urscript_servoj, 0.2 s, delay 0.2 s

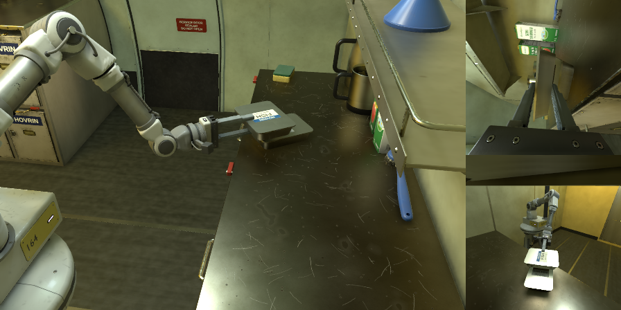R joints -82 64 -27 102 -142 62 99, 457 536 66, 85 53 0, 0 0 -100, 32. Torso joints 307. Camera 565 -425 614, -13 82 -56, 99 16 0
servoj([-1.4318, 1.1126, -0.4798, 1.7849, -2.4772, 1.0792, 1.7361])
rq_move(154)
set_torso([0.307])

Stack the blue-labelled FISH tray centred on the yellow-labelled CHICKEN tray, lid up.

servoj([-1.4254, 1.1433, -0.4704, 1.7684, -2.4677, 1.0988, 1.7415])
rq_move(162)
